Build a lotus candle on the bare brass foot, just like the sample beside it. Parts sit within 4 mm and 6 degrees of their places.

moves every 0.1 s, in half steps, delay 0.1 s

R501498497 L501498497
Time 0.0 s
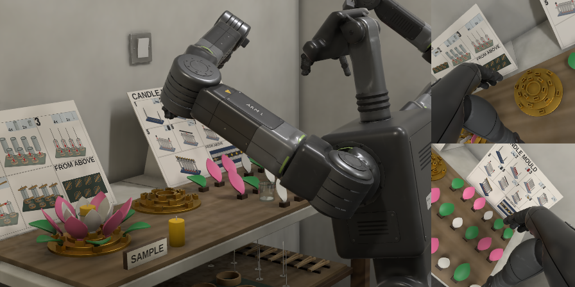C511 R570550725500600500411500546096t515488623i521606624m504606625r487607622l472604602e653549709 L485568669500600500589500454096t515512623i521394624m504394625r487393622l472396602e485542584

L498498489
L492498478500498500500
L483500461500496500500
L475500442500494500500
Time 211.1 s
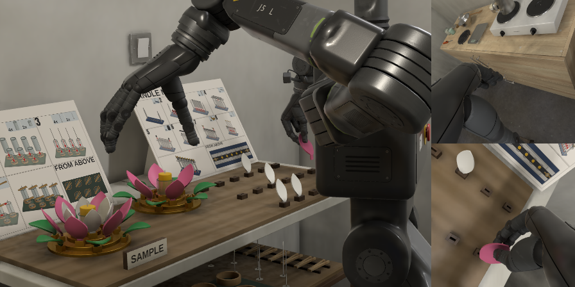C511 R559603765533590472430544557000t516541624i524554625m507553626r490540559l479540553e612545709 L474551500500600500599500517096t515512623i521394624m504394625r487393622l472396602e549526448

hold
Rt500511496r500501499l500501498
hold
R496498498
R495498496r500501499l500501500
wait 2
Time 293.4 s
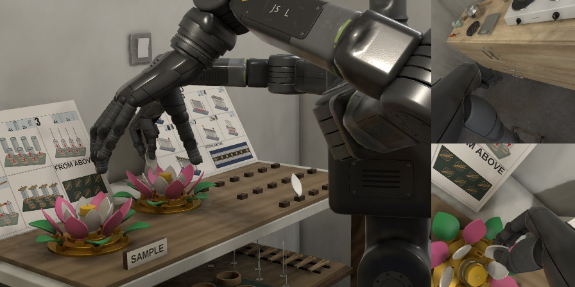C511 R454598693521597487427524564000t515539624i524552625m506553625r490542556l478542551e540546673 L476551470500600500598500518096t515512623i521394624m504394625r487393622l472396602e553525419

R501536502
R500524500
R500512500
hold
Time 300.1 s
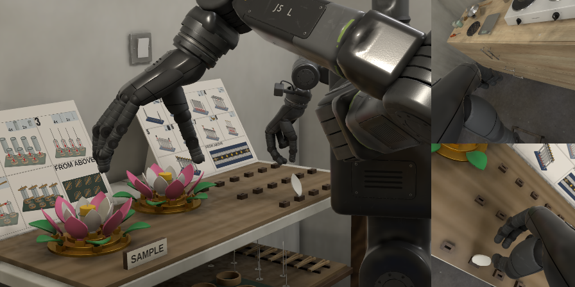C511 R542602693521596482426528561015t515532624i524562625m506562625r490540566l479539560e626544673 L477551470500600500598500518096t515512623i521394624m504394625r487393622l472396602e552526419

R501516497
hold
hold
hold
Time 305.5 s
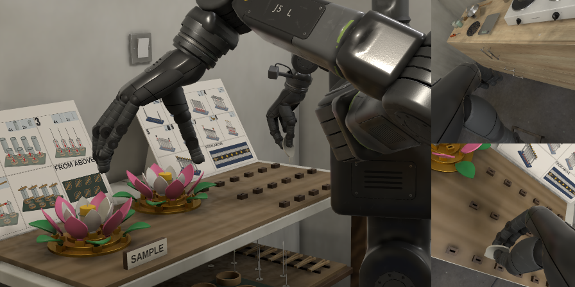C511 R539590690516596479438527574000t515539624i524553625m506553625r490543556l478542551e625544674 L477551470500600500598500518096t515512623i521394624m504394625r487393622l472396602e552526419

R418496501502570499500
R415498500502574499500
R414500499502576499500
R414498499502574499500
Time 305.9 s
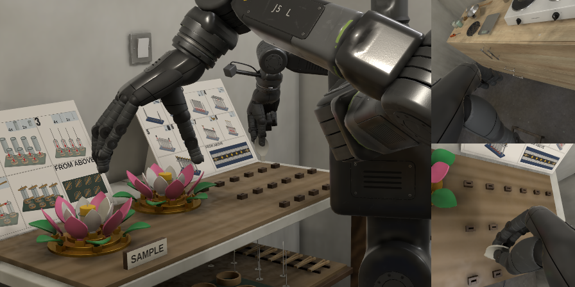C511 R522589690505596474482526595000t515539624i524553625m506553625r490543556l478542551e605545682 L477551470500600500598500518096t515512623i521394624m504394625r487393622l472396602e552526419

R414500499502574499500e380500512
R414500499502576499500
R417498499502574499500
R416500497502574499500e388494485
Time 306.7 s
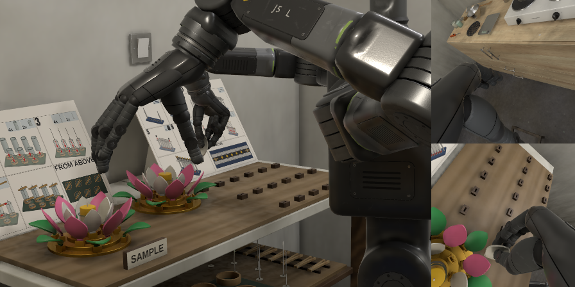C511 R487589690483597483574525562000t515539624i524553625m506553625r490543556l478542551e557542681 L476551470500600500598500518096t515512623i521394624m504394625r487393622l472396602e552526419

R444522500503550501500e424484460
R464538501501532502500e447504473
R480544502501518502500
R494548502
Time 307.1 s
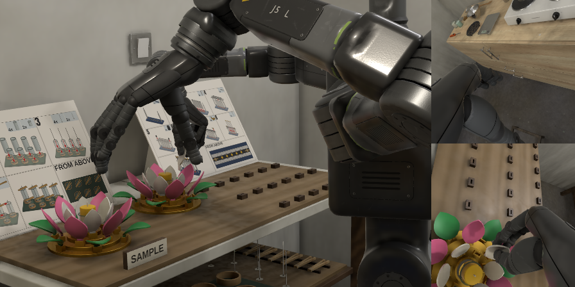C511 R476595690478597490590524537000t515539624i524553625m506553625r490543556l478542551e540538672 L476551469500600500598500518096t515512623i521394624m504394625r487393622l472396602e552526419

R498546501
R501536502
R501524502
R501512502
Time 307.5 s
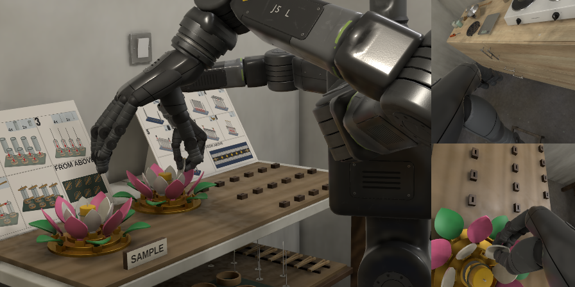C511 R476604690478597490591524535000t515539624i524553625m506553625r490543556l478542551e539542672 L476551470500600500598500518096t515512623i521394624m504394625r487393622l472396602e552526419

hold
R500500500
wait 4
R503500501
hold
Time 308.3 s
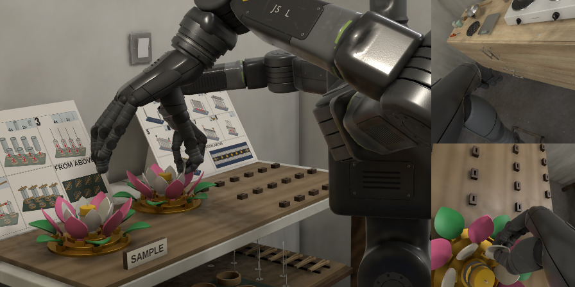C511 R476605690478597490590524535000t515539624i524553625m506553625r490543556l478542551e539543672 L476551470500600500598500518096t515512623i521394624m504394625r487393622l472396602e552526419

hold
hold
R500502500
R503506501499502498500
R503508501t500509497i499496499m499494497
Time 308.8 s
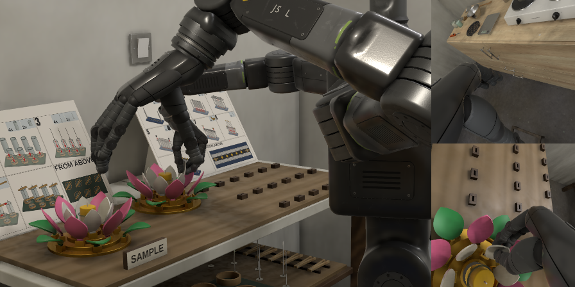C511 R476605690478597490591524535000t515539624i524553625m506553625r490543556l478542551e539543672 L476551470500600500598500518096t515512623i521394624m504394625r487393622l472396602e552526419

R500508500
hold
R497502499
R498506501
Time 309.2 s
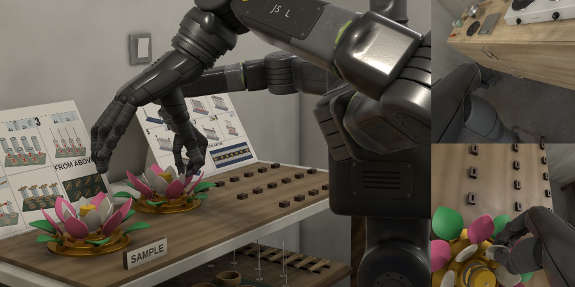C511 R476607690479597490591523534000t515539624i524553625m506552625r490543556l478542551e539544672 L476551470500600500598500518096t515512623i521394624m504394625r487393622l472396602e552526419

R500508500
R501508502
hold
hold
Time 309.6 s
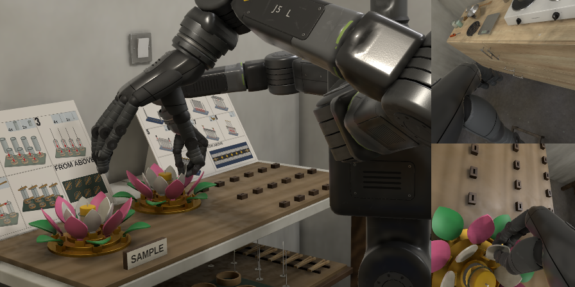C511 R476607690478597490591524534000t515539624i524553625m506552625r490543556l478542551e539544672 L477551469500600500598500518096t515512623i521394624m504394625r487393622l472396602e552526419

hold
R497504499
R499500498m500496498
R499494498
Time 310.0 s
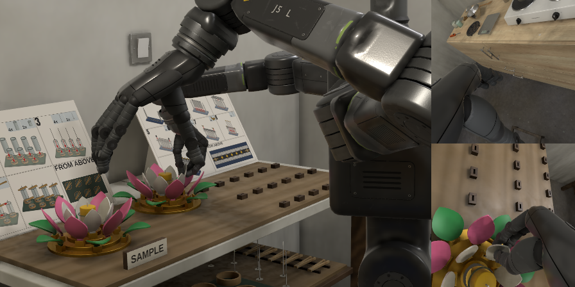C511 R476607690478597490591524534000t515539624i524553625m506552625r490543556l478542551e539544672 L477551470500600500598500518096t515512623i521394624m504394625r487393622l472396602e552526419

R498492501
R498492501
hold
hold
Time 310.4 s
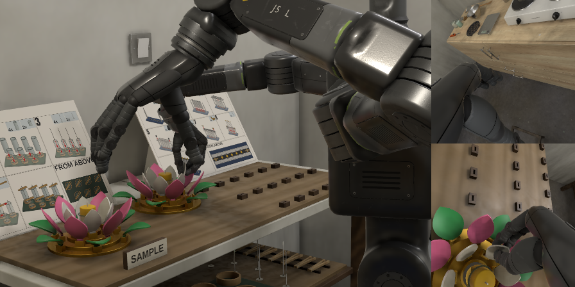C511 R476606690479597490591523534000t515539624i524553625m506552625r490543556l478542551e539544672 L476551470500600500598500518096t515512623i521394624m504394625r487393622l472396602e552526419

hold
R501500502503498501500
R501500502506498501500
R503498501507498503500
R502500499508498502500
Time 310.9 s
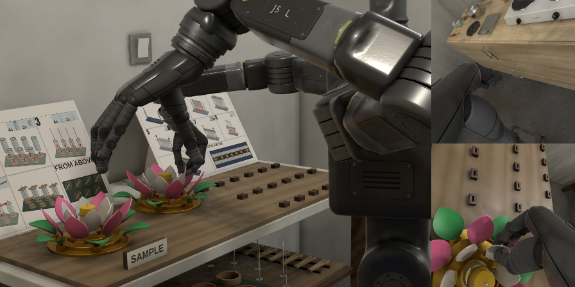C511 R476606690478597492591523535000t515539624i524553625m506552625r490543556l478542551e539544672 L476551470500600500598500518096t515512623i521394624m504394625r487393622l472396602e552526419

R502502499
R500506500
R498506501
R498506501
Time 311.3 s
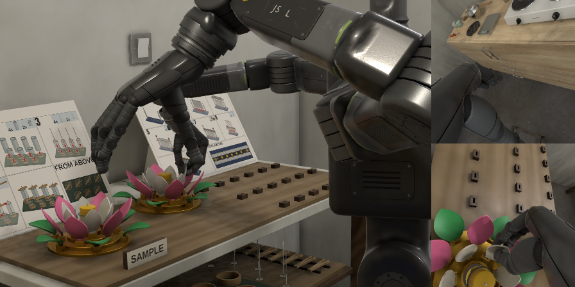C511 R476606690478597496590522537000t515539624i524553625m506552625r490543556l478542551e540544673 L476551470500600500598500518096t515512623i521394624m504394625r487393622l472396602e552526419

R500506500
R502506499
R500504500
hold
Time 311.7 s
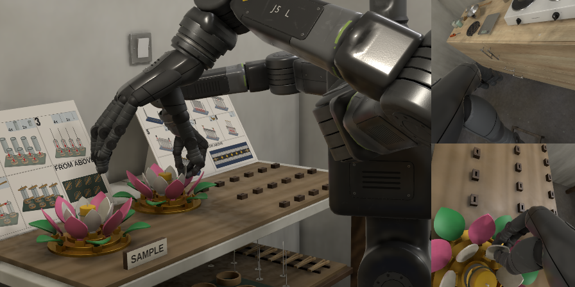C511 R476608690478597495590522537000t515539624i524553625m506552625r490543556l478542551e540545673 L476551470500600500598500518096t515512623i521394624m504394625r487393622l472396602e552526419

hold
hold
R500502500
R500504500
R500506500
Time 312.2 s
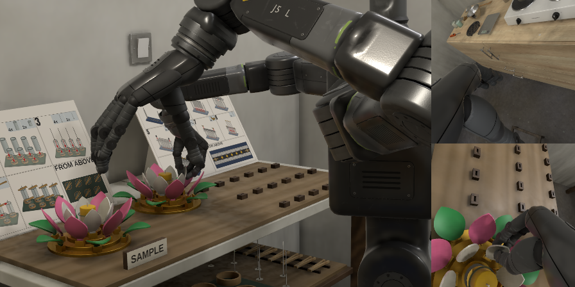C511 R476608690478597495590522537000t515539624i524553625m506552625r490543556l478542551e540545672 L476551470500600500598500518096t515512623i521394624m504394625r487393622l472396602e552526419

R500508500501500502500t500507498m500497499
Rt500502499i500499499m500499499
Rt500499500i500501500m500501500
Rt500499500i500502500m500501500
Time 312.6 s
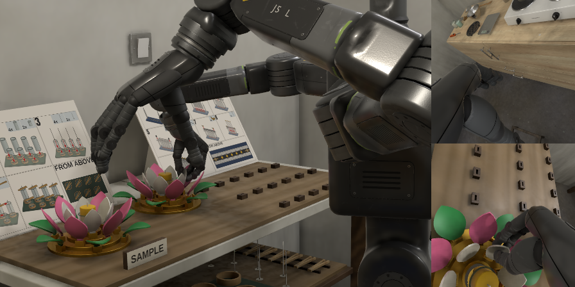C511 R476609690477597496590523537000t515538624i524553625m506553625r490543556l478542551e540545673 L476551470500600500598500518096t515512623i521394624m504394625r487393622l472396602e552526419

Rt500498500i500502500m500502500
Rt500498500i500503500m500503500
Rt500494500i500507500m500507500r500499501l500499501
Rt500496500r500497503l500499504
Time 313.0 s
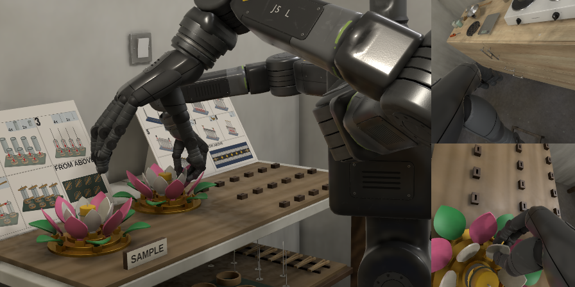C511 R476610690477597496590523537005t515536624i524556625m506556625r490543556l478542551e540545673 L476551470500600500598500518096t515512623i521394624m504394625r487393622l472396602e552526419

Rr500498506l500499503
Rm500502500l501499505
Rr500500503
R501496502r500500502l501499504
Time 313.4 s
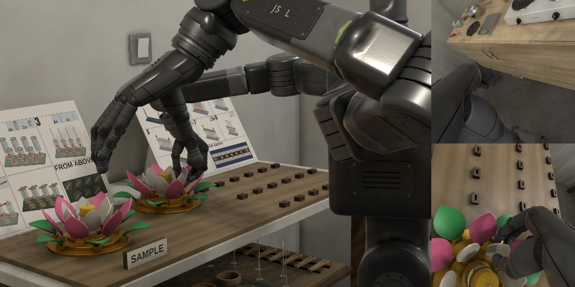C511 R476610690477597496590523537014t515533624i524561625m506561625r490540562l479540556e540545673 L476551470500600500598500518096t515512623i521394624m504394625r487393622l472396602e552526419

R501492502r500500502l500500502e500488500
R504484502r500500502l500500502
R506476501r500500502
R508470502r500500502
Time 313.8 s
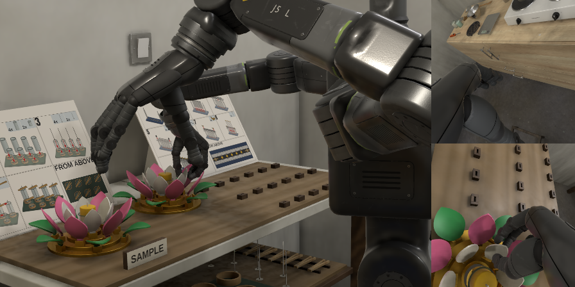C511 R477608690477597496590523537014t515532624i524561625m506562625r490540564l479539559e540544673 L476551470500600500598500518096t515512623i521394624m504394625r487393622l472396602e552526419

R509460503
R509452503
R514448503
R523448501
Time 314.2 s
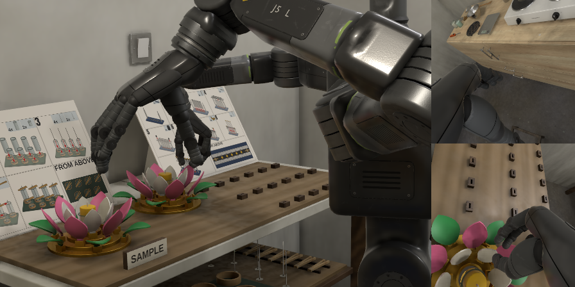C511 R479599690477597496590523537014t515532624i524561625m506562625r490540566l479539560e543540674 L476551470500600500598500518096t515512623i521394624m504394625r487393622l472396602e552526419

R537450501
R556454503e554468521
R571460504e569454523
R583464504e578452522
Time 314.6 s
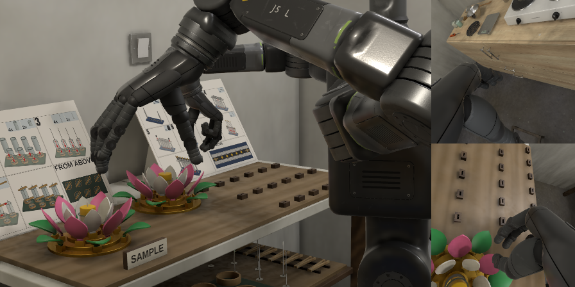C511 R487589690477597496590523537014t515532624i524561625m506562625r490540566l479539560e551536678 L476551470500600500598500518096t515512623i521394624m504394625r487393622l472396602e552526419

R589468502e587466520
R592468502e589484519
R590470504
R586470504
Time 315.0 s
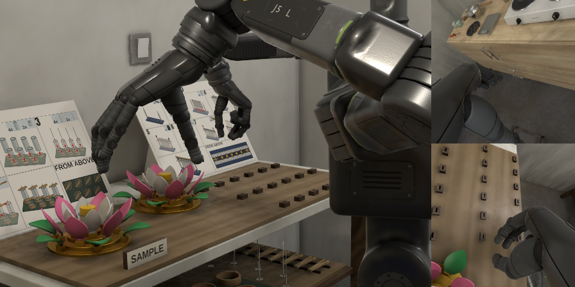C511 R506583691477597496590523537014t515532624i524561625m506562625r490540566l479539560e568528682 L477551470500600500598500518096t515512623i521394624m504394625r487393622l472396602e552526419

R578472504e578506507
R568476504e566494501
R553482502e554488497
R529490500e529490497
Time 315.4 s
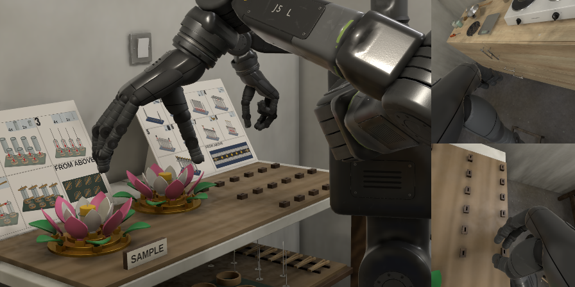C511 R522577691476597496590523537014t515532624i524561625m506562625r490540566l479539560e585529684 L477551470500600500598500518096t515512623i521394624m504394625r487393622l472396602e552526419

Re509496499
hold
hold
hold
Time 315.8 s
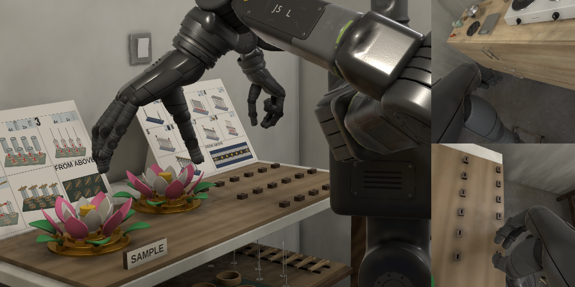C511 R524577691477597496590523537014t515532624i524561625m506562625r490540566l479539560e589528683 L477551470500600500598500518096t515512623i521394624m504394625r487393622l472396602e552526419

hold
hold
hold
hold
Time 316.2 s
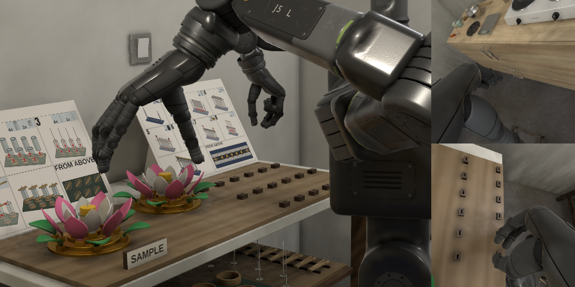C511 R524577691477597496590523537014t515532624i524561625m506562625r490540566l479539560e588528683 L477551470500600500598500518096t515512623i521394624m504394625r487393622l472396602e552526419

hold
hold
hold
hold
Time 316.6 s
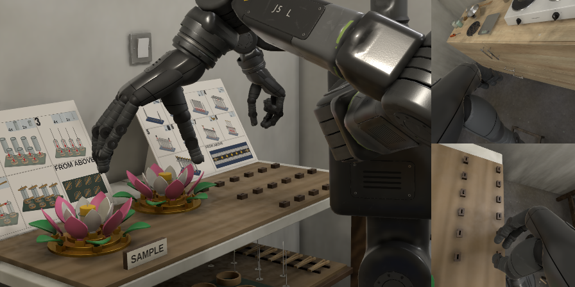C511 R524577691477597496590523537014t515532624i524561625m506562625r490540566l479539560e588528683 L477551470500600500598500518096t515512623i521394624m504394625r487393622l472396602e552526419

hold
hold
hold
hold
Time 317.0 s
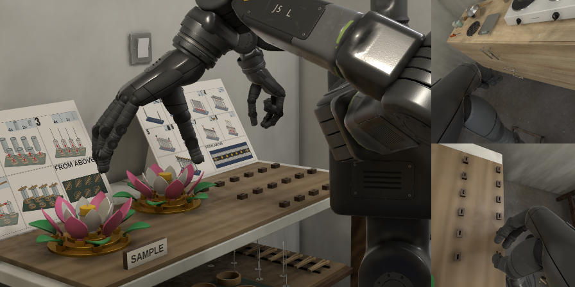C511 R524577691477597496590523537014t515532624i524561625m506562625r490540566l479539560e588528683 L477551470500600500598500518096t515512623i521394624m504394625r487393622l472396602e552526419

done
